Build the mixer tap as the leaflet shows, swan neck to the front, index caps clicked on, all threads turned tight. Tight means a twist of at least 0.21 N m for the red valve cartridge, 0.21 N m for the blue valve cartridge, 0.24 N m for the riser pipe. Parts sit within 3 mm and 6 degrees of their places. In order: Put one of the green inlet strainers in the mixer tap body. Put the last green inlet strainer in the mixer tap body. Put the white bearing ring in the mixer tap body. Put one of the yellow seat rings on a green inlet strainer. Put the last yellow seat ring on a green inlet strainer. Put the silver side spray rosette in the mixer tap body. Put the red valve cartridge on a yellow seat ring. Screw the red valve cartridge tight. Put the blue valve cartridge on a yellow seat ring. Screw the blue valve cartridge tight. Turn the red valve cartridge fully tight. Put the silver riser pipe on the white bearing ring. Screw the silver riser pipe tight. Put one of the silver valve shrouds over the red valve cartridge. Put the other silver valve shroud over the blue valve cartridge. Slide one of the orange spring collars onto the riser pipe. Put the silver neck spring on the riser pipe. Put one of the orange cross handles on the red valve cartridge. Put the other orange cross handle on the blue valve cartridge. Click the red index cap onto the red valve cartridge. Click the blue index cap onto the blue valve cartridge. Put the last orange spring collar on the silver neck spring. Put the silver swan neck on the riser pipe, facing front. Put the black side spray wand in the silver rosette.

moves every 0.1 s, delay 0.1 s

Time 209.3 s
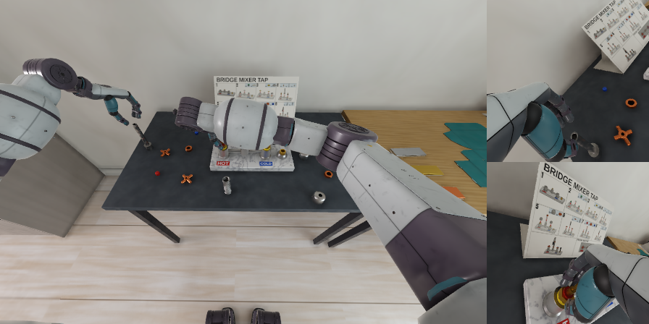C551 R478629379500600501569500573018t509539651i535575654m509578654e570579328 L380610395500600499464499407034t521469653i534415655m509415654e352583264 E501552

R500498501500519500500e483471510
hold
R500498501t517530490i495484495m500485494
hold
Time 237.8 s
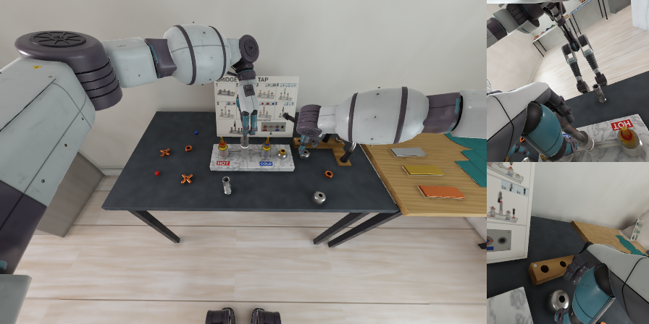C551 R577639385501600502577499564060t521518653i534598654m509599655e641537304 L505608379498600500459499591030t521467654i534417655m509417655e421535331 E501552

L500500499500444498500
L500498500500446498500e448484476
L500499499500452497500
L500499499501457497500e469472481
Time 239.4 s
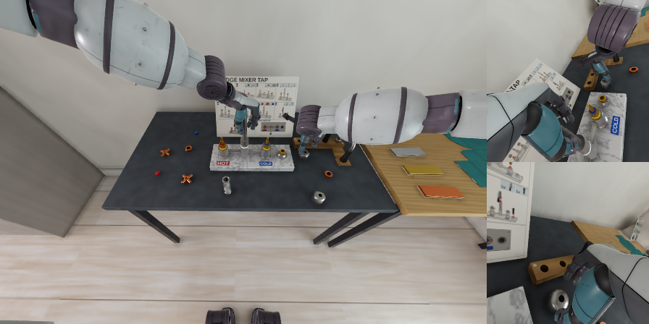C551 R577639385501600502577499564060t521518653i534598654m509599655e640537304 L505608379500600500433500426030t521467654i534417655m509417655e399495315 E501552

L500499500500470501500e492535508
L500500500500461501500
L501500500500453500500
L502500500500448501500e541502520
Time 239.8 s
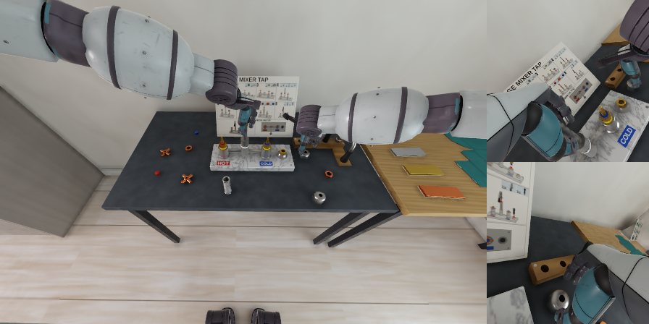C551 R578639385501600501577498564060t521518653i534598654m509599655e641537304 L505608379500600499470499404030t521467654i534417655m509417655e397507317 E501552

L502501499500445502500
L502501499500444502500e556503522
L501502499499444502500t500497500i500503500m500503500e555505519
L500501500499444502500t500494499i500502500m500502500
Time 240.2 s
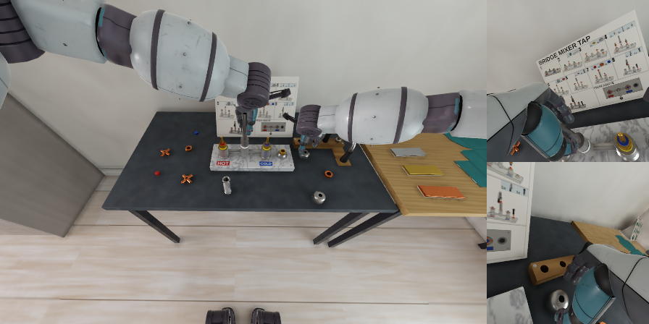C551 R577639385501600501577498564060t521518653i534598654m509599655e640537304 L505608380502600500547499412030t521467654i534417655m509417655e413510326 E501552

L500501499499456502500t500498500e539512512
L501501498499477502500i500501500m500501500
Lt500501500
Li500501500
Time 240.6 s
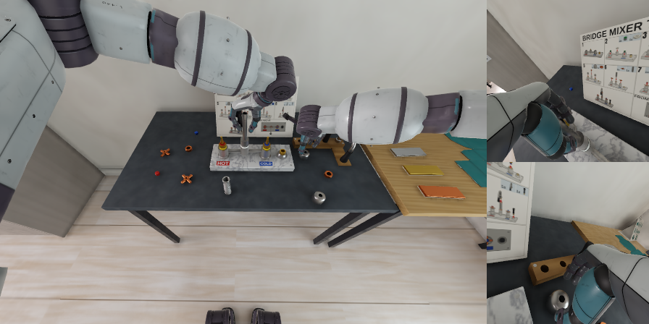C551 R577639385501600501577499564060t521518653i534598654m509599655e640537304 L505608380501600501588499453024t522463653i534419655m509419655e428513331 E501552

Lt500496500i500503500m500503500
Lt500495500i500505500m500505500
Lt500495500i500505500m500505500
Lt500495500i500505500m500501500
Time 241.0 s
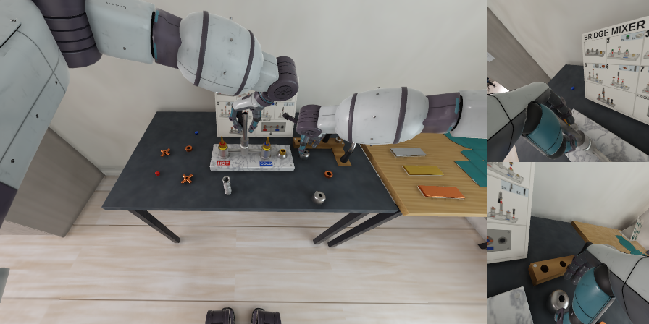C551 R577639385501600502577498564060t521518653i534598654m509599655e641537304 L505608380500600500589500454021t522462653i534421655m509421655e429513331 E501552

Lt500495500i500505500
Lt500495500i500505500
Lt500495500i500501500
Lt500495499i499504499m500504499
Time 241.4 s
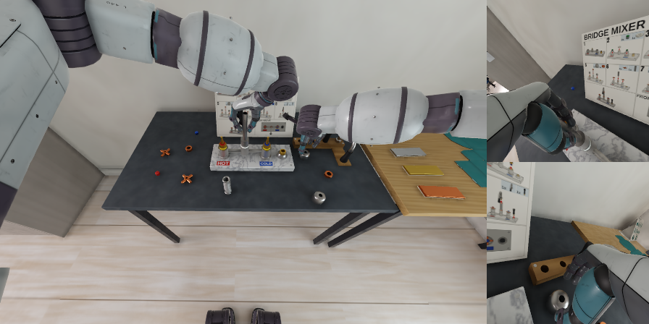C551 R577639385501600502577498564060t521518653i534598654m509599655e641537304 L505608379500600500589500454012t522456654i534426655m509422655e429513331 E501552

Lt501484494i498509496m499510496
Lt503474489i497515494m499515494
L500500500500512500500t502478491i498512496m499512495
L500500500500534500500t502480492i498510496e474489492
L499499500500550500500
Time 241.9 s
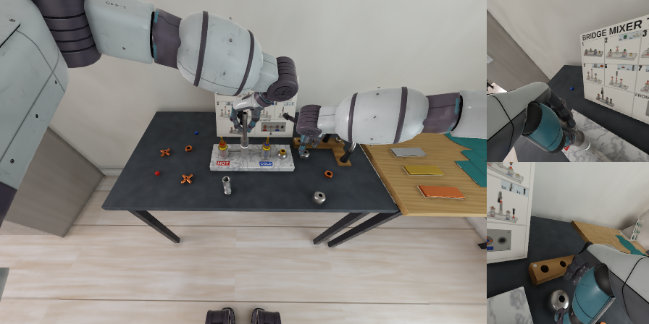C551 R577639385501600501577499564060t521518653i534598654m509599655e640537304 L505608379500600500586500449007t522453653i533429654m509424654e428513331 E501552

L499499500500556499500t503479492e450489483
L500499501500557499500t503476490i498510496m499512495
L500499502501557499500t504472488i498512496m499513494e446496478
L500498502501555498500t504470488m500513494
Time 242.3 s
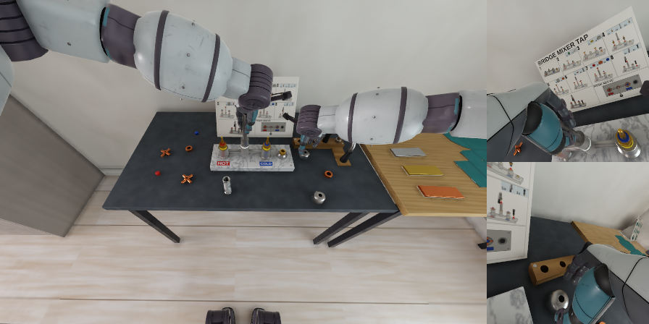C551 R577639385501600502577498564060t521518653i534598654m509599655e641537304 L505609379498600499526500403006t521454653i533430654m508425654e410509325 E501552

L501498503500550498500t503470487e459500480
L502499503500545498500e477490485
L503498503500537498500
L504498503500529498500e497487494
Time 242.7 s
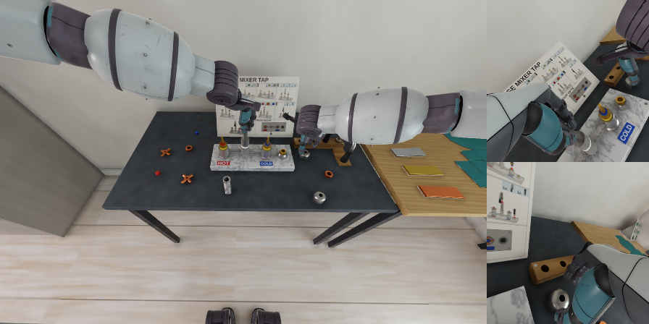C551 R578639385501600502577498564060t521518653i534598654m509599655e641537304 L505608379498600500461499408005t522454653i533433653m508426654e395507317 E501552

L504498503500524498500
L504498503500523499500
L504498504500523499500e492517501
L505498504500523499500e485538503
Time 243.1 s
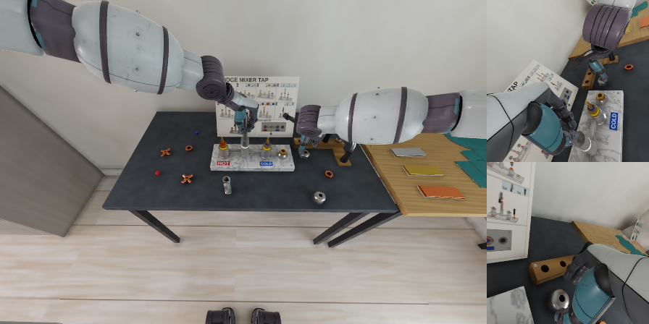C551 R578639385501600502577498564060t521518653i534598654m509599655e641537304 L504608379499600500424499435005t522455653i533433653m508426654e394503315 E501552

L505498504500524498500e483552503
L505498504500525499500e490547504
L505498504500525499500e499538506
L505498503500528499500e504534507
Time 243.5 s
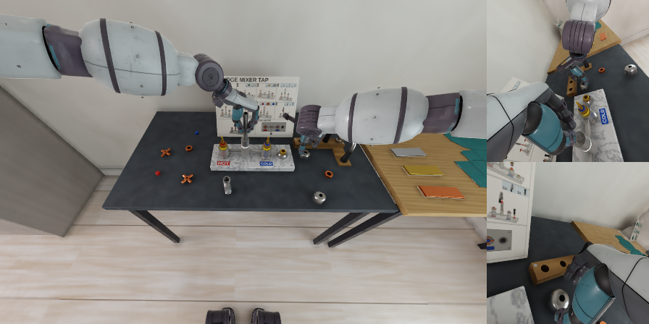C551 R578639385501600502577498564060t521518653i534598654m509599655e641537304 L505608379499600501407499464005t523455653i534433653m509427654e388520315 E501552

L505498503500533499500e511533510
L506498503499536499500e519530513
L506498503499541499500e532525519
L506498503500548500500e542520522
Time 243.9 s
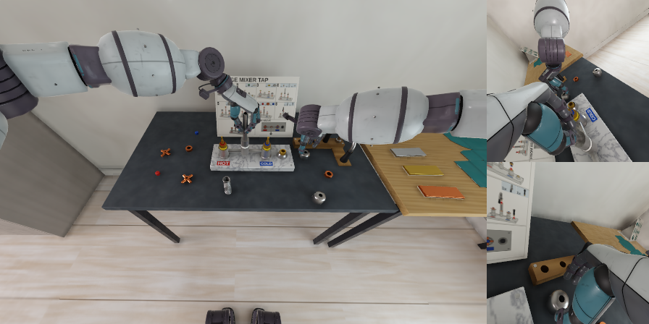C551 R578639385501600502577498564060t521518653i534598654m509599655e641537304 L504608379499600501400499509005t524455653i534433653m509427654e391533319 E501552

L507498502500553500500e552514524
L507498501500555500500t501470487i497511495e559508525
L508498501500557501500e563502522
L508498500500557501500e564497520
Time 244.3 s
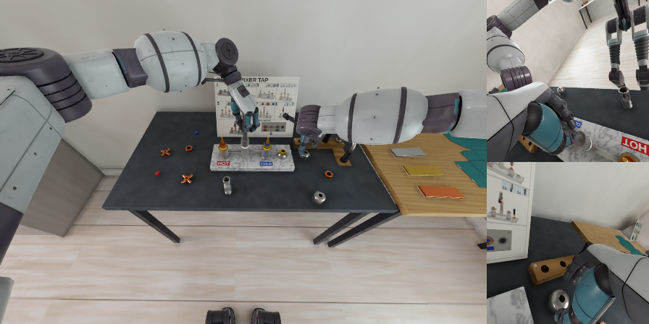C551 R578639385501600502577498564060t521518653i534598654m509599655e641537304 L504608380501600501433500574005t525454653i534432654m509427654e409540327 E501552

L507498499500557502500e557493514
L507498498500557502500e553483511
L507498497500547502500t500484494i498507497m500507497e540476506
L506498497500525501500t500498500i500501500m500501500
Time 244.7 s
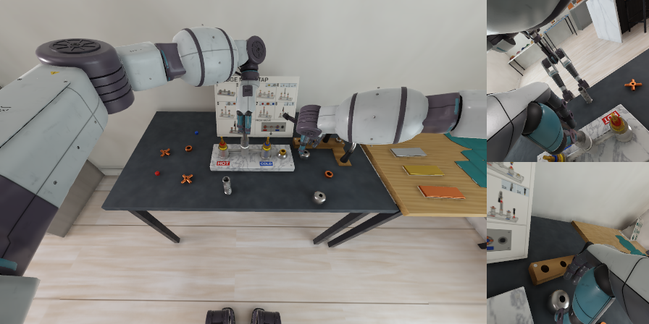C551 R578639385501600501577498564060t521518653i534598654m509599655e641537304 L504608380501600500509500600005t526454653i534431654m509427654e430537334 E501552

Lt499501500i499500500m500499500
Li499500500
Lt498500500i499500500m500498500
Lt498500499i500500499
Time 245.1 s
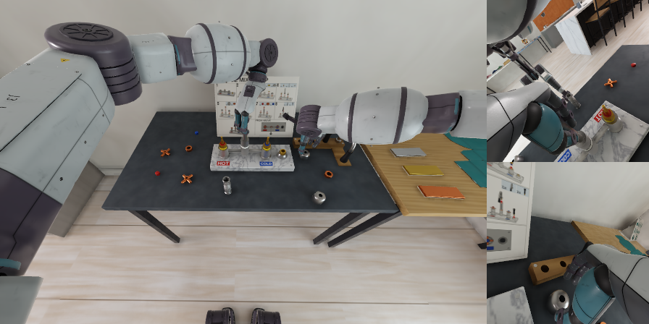C551 R578639385501600501577498564060t521518653i534598654m509599655e641537304 L504608380501600500531500595009t527457653i534429654m509426654e436534335 E501552

Lt498503499i500497499m500495500
Lt496507499i500492499m500493500
Lt495508499i499492499m500495500
Lt496506500i499493500m500498500
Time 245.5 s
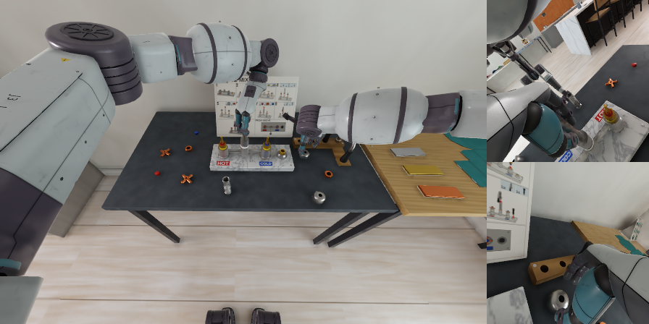C551 R577639385501600502577498564060t521518653i534598654m509599655e641537304 L505608380500600500531500595017t525460653i535424654m509421654e435533335 E501552

L500500500500490500500i499496501m500499501
L500500500500468500500t499502501m500498500e480505497
L499500500500451500500
L498499501500444499500e453505491
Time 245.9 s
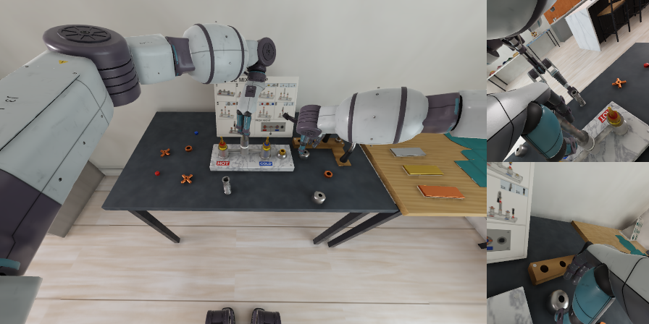C551 R577639385501600502577499564060t521518653i534598654m509599655e640537304 L505608379500600500511500599029t521466653i533417654m509418655e432535334 E501552

L498500500499443499500e447501487
L499498499499443498500
L500499499500444498500e441495479
L499499500500444498500e444488477
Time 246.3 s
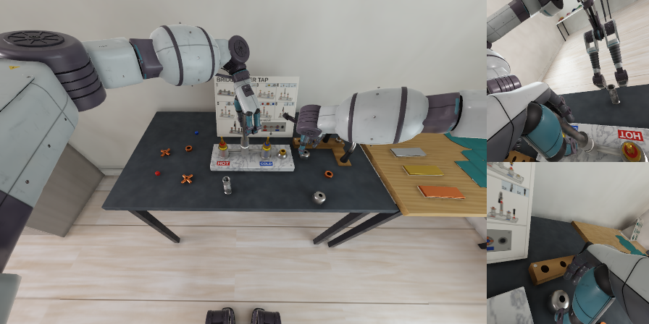C551 R577639385501600502577498564060t521518653i534598654m509599655e641537304 L505608380498600500435498576030t521467653i533417655m509417654e412535329 E501552

L500498500500447497500
L500499499500454497500e462478479
L500499499501459497500
L501499499501464498500e483464485
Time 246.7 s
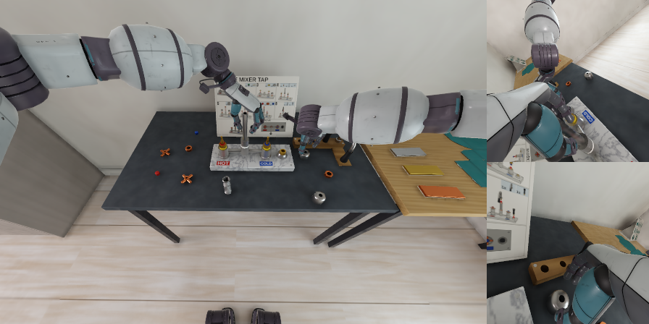C551 R577639385501600502577498564060t521518653i534598654m509599655e641537304 L505608380498600499401498511030t521467653i533417655m509417654e394527320 E501552

L501500498501471498500
Re500500500 L501499499501476499500e503461493
L500501499500477499500
L501499500500478500500e520451496
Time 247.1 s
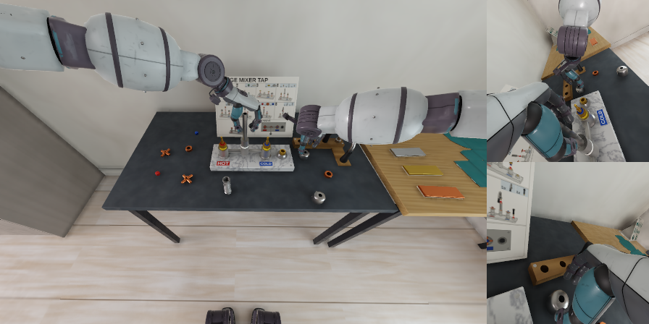C551 R577639385501600501577499564060t521518653i534598654m509599655e641537304 L505608380499600500406500466030t521467653i533417655m509417654e391513316 E501552

L501500499500479500500
L500499499501480500500e523462497
L500500499500481500500e509484498
L499500500500481500500e496505500
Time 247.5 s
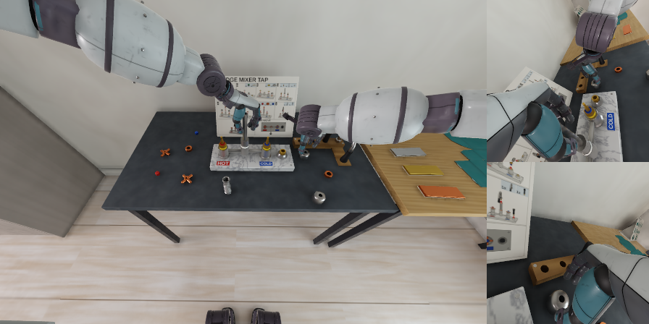C551 R577639385501600501577499564060t521518653i534598654m509599655e641537304 L505608379500600500419500442030t521467653i533417655m509417654e400494314 E501552

L499501500500481500500e489519502
L499500501501481500500e487525503
L500499501501476501500e488534506
L501499500500466501500e497534510
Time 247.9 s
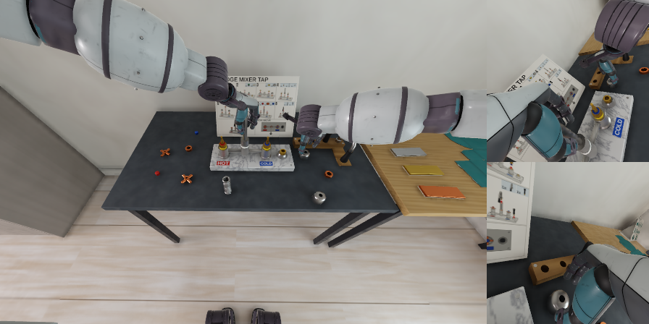C551 R577639385501600502577498564060t521518653i534598654m509599655e641537304 L505608379500600500441500419030t521467653i533417655m509417654e397500315 E501552

L500500500500458500500e513520513
L501501500500451500500e534505518
L502501499500446501500
L502500500500444502500e554502523
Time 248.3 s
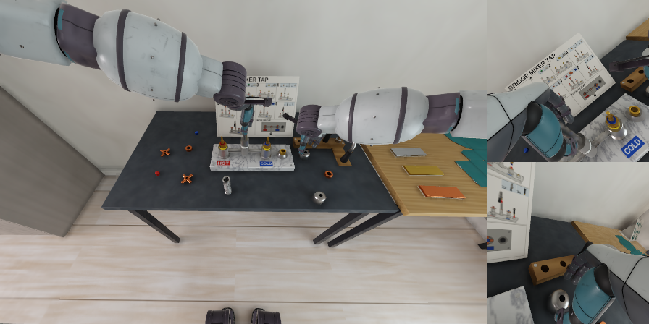C551 R578639385501600501577498564060t521518653i534598654m509599655e641537304 L505608379501600499495499400030t521467653i533417655m509417654e401509320 E501552

L501502499499444502500t500498500i500501500m500501500e557503521
L501501499499444502500m501500500
L501501499499446502500t501492498i500503499m500502499e551513516
L501501499499464502500t500498500i500502500m500502500
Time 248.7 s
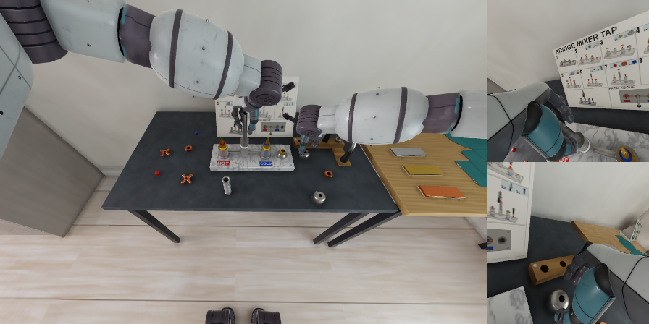C551 R577639385501600502577498564060t521518653i534598654m509599655e640537304 L505607380502600501570499428028t521466653i533418655m509417654e420511329 E501552

Lt500497499m500501500
L500500498499498502500t500493498i500503499m500503499
Lt500500501i500501500m500501500
Lt500499501i500504500m500503501
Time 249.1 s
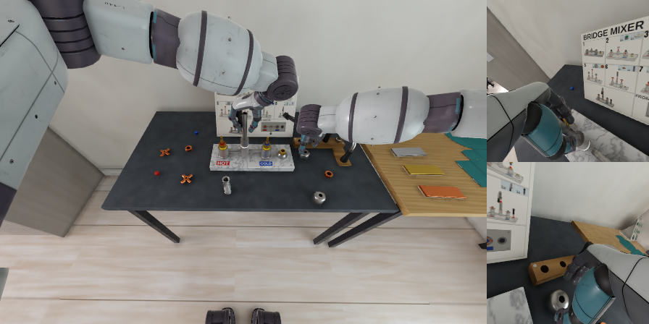C551 R577639385501600502577498564060t521518653i534598654m509599655e641537304 L505607379500600501589500454021t522461652i533420654m509419654e429514331 E501552

Li500502501
Lt500497500i500504500m500504500
Lt500496500i500504500m500505500
Lt500496500i500505500m500501500
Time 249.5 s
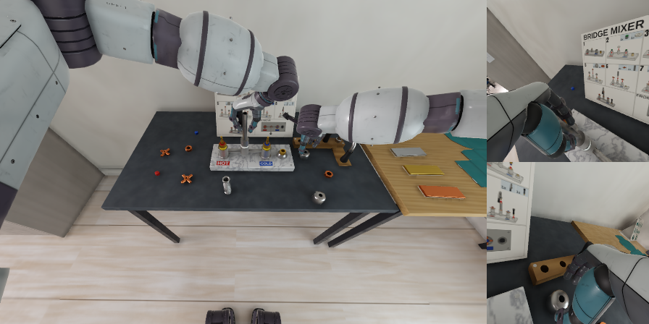C551 R577639385501600502577498564060t521518653i534598654m509599655e641537304 L505607379499600500589501454017t522460653i533423655m509422655e429513331 E501552

Lt500496500i500504500m500499500
Lt500496500i501500500
Lt500501500i500501500m500501500
Lt501491497i499507498m500507498
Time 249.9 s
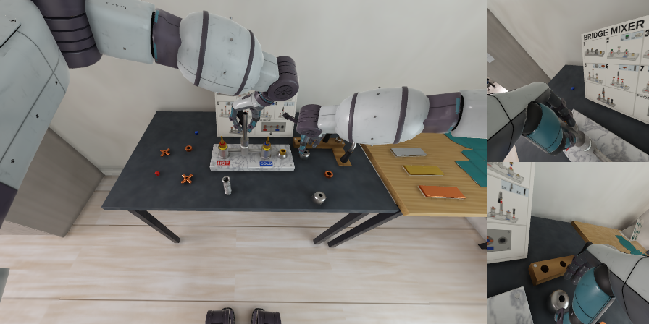C551 R577639385501600502577498564060t521518653i534598654m509599655e641537304 L505607379500600500589501454012t522456653i534427655m509422655e429513331 E501552

Lt502482493i498512496m499512495
Lt501483494i498510497m499510496
Lt502481493i498510497m499510496
Li498509497
Lt502481493i498510496m500511496
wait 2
L500499500500522500500
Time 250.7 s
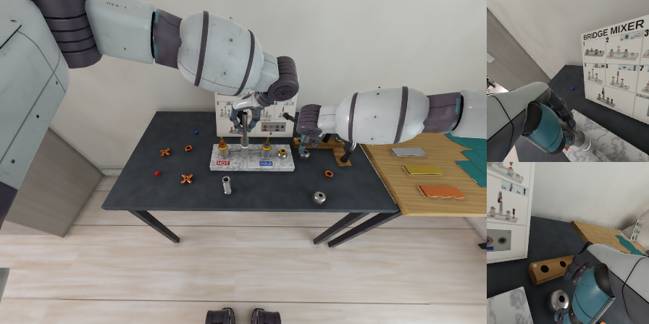C551 R577639385501600502577498564060t521518653i534598654m509599655e641537304 L505608379499600500589501454007t522454652i534429654m509424654e429513331 E501552

L500499500500545500500e465487489
L499499500500556499500t502479492m499511495e452485484
L500499501500557499500t503476490i498510496m499512494
L500499502500557499500t503473489i498512496m499513494e445496479
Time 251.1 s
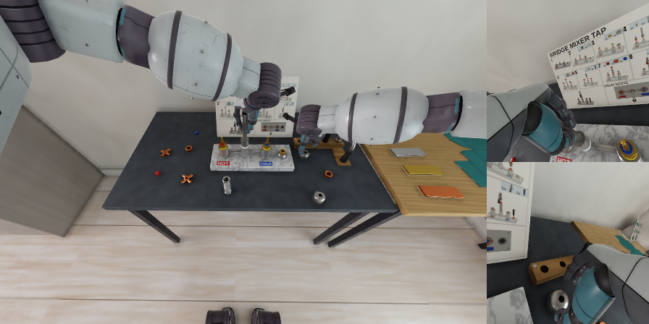C551 R577639385501600502577498564060t521518653i534598654m509599655e641537304 L505608379499600499545500411006t522454652i534430654m508425654e418510328 E501552

L500499502501556498500t503472488m500514493e447497477
L501498503501552498500m500514494
L501498503500548498500t503471488i497507497e468499483
L502498503500542498500e483488487
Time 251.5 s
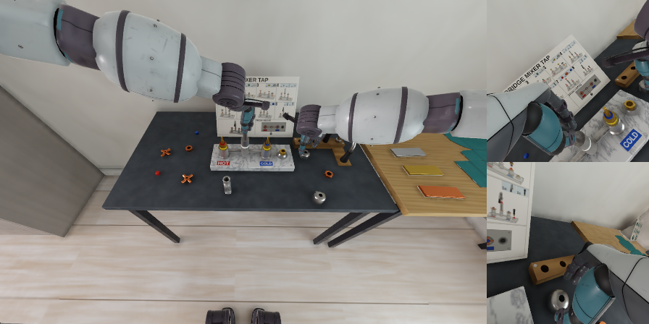C551 R578639385501600502577498564060t521518653i534598654m509599655e641537304 L505608379498600500469499405004t522454652i534434653m508426654e398509319 E501552

L503499503500533498500
L504499504500526498500e498491496
L504498504500523498500
L504498504500523499500e496507500
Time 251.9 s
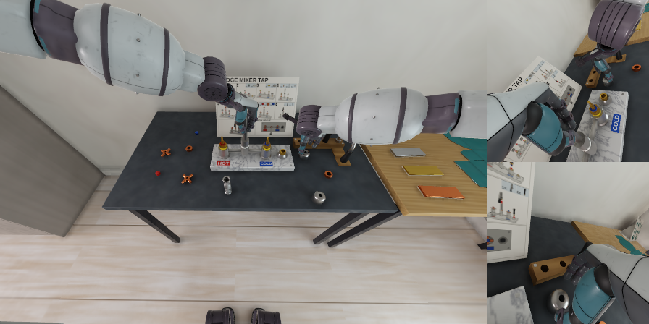C551 R578639385501600502577498564060t521518653i534598654m509599655e641538304 L504609379499600500430499429005t522455653i533433653m508426654e394505315 E501552

L505498504500523499500e489528502
L505498504500524499500e484543502
L505498504500525499500t503471488i498510496e487553504
L505498504500525498500e491554504
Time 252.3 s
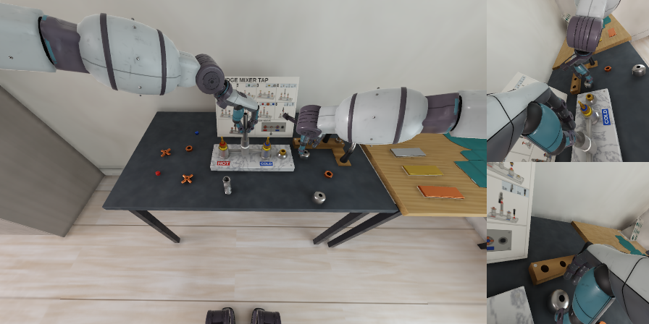C551 R578639385501600502577498564060t521518653i534598654m509599655e641537304 L504609379498600500412499452005t522455653i533433653m508427654e389514315 E501552

L505498504500526498500e498547505
L505498504500530499500e508537508
L506498503500535499500e519530513
L506498503500538499500e526525516
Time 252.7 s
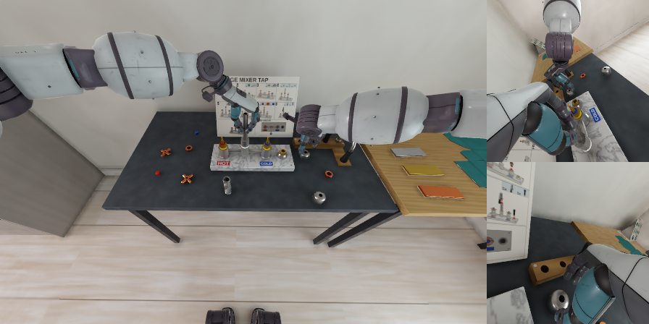C551 R578639385501600502577498564060t521518653i534598654m509599655e641537304 L504608379499600500400499496005t524455653i533433653m508427654e388532317 E501552

L506498503500544500500e537520520
L506498502500551500500e548515524
L507498502500555500500e557509525
L507498501499556500500e562504524
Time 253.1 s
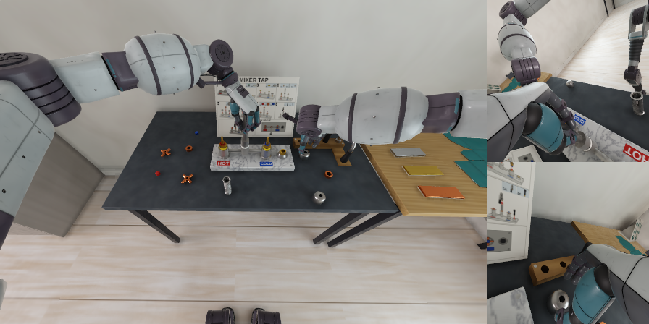C551 R578639385501600502577498564060t521518653i534598654m509599655e641537304 L504608379500600501419500559005t525455653i533432654m508427654e400541324 E501552

L508499500500557501500e563498521
L508499499500557501500e560495517
L508499499500557501500e556485513
L508499498500555502500t500477491i498509496m500509495e551467509
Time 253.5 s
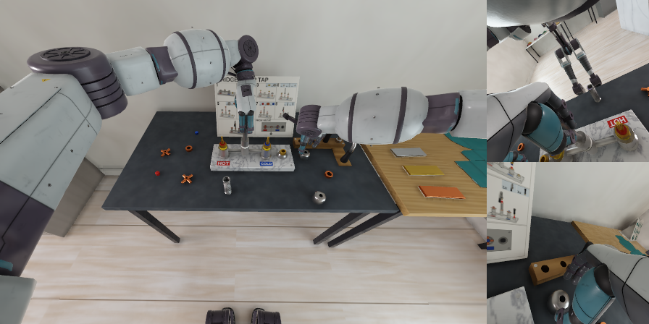C551 R578639385501600501577498564060t521518653i534598654m509599655e641537304 L504608380502600500488500599004t525454653i534432654m508427654e423541332 E501552

L507499497500536502500t500491497i499504498m500504498e535467505
L506498497500515501500t500501500i500501500m500500499
Li499500500m500499500
Lt498501500i499500500m500499500
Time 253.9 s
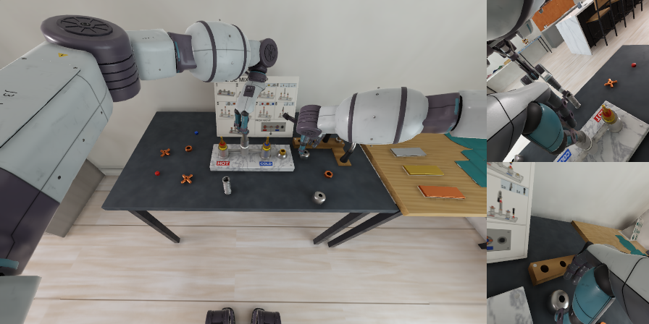C551 R577639385501600501577499564060t521518653i534598654m509599655e640537304 L504608380500600500530500595006t527455653i535430654m508427654e435531334 E501552

Lt498501499m500499500
Lt498502499i499499499m500497500
L504500498t497506500i499494499m500493500
Lt495508500i499492499
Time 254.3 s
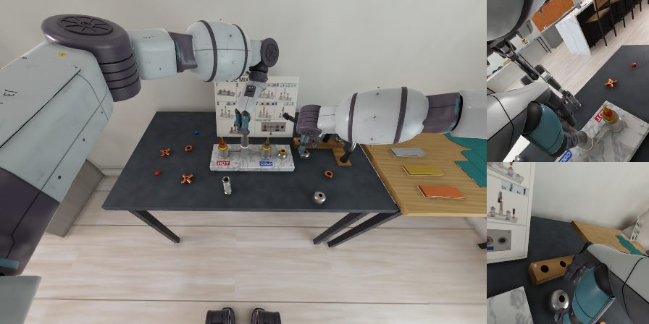C551 R577639385501600502577498564060t521518653i534598654m509599655e641537304 L505608380500600500531500595013t526459653i534426655m508424654e436531335 E501552

Li499492499m501496500
L500500500500497500500t497503500i499495500m501499500
L499500500500479500500t499503501i500496501m501497501
L499500500500458500500i500499501e472506496
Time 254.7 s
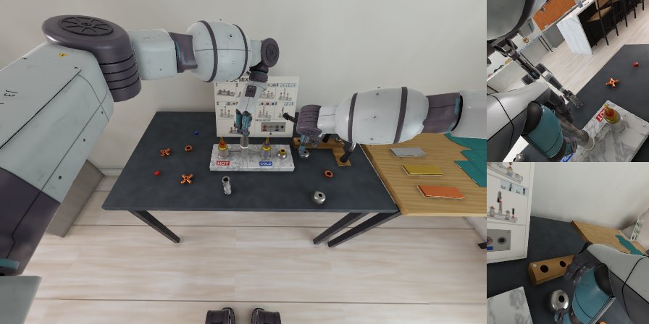C551 R577639385501600502577499564060t521518653i534598654m509599655e640537304 L505608379500600500526500596027t521466653i533418654m509419654e436531335 E501552

L498500500500446500500t500501500m500498500e459504493
L499499500500443499500e449502489
L499499500499443498500e445500486
L499498500499443498500
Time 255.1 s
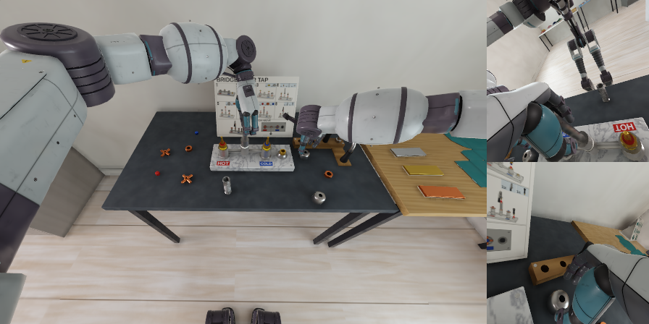C551 R577639385501600501577499564060t521518653i534598654m509599655e641537304 L505608379498600501452499588030t521467653i533417655m509417654e421533332 E501552

L499498500500443498500e441490477
L500499499500444498500e446482475
L500498499500450497500
L501499498501456497500e469471480
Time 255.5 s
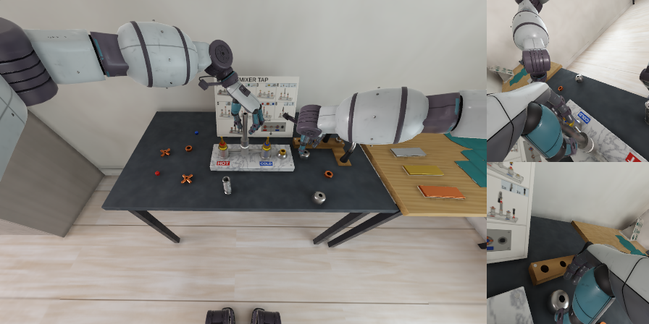C551 R577639385501600502577498564060t521518653i534598654m509599655e641537304 L505608380498600500403498525030t521467653i533417655m509417654e400528323 E501552

L501500499501460498500
L501499499501467498500e494457489
L501500499500474499500
L501500499501477499500e516451494
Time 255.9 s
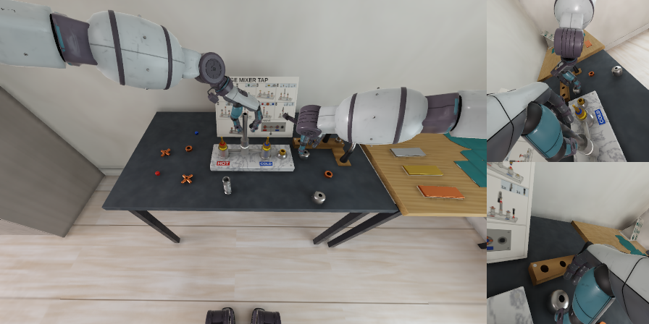C551 R577639385501600501577499564060t521518653i534598654m509599655e641537304 L505608380499600500404499472030t521467653i533417655m509417654e392514317 E501552

L501500499501477499500
L501500499500479500500e544434494
L501499499500483500500e551437493
L500500499501487501500e544452493
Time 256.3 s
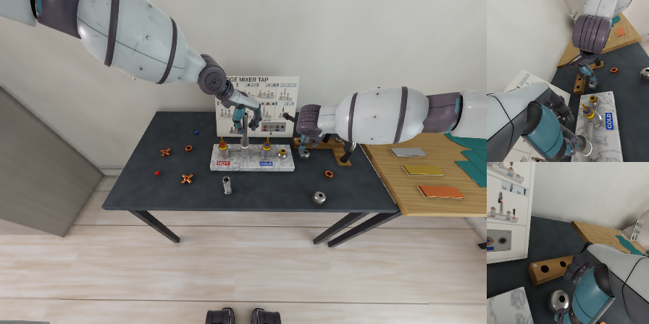C551 R577639385501600502577498564060t521518653i534598654m509599655e641537304 L506608380500600500418500443030t521467653i533417655m509417654e404491315 E501552

L499501499500489501500e527473495
L498499500500489500500e511490498
L498500500500489500500e497502500
L500499501500489500500
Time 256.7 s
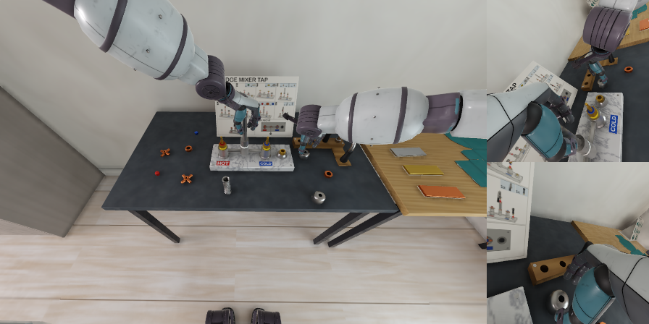C551 R577639385501600501577499564060t521518653i534598654m509599655e640537304 L505608379500600500428500430030t521467653i533417655m509417654e415478313 E501552

L500500501500489500500
L500500501501489500500
L500500501501489500500
L500500500500485501500
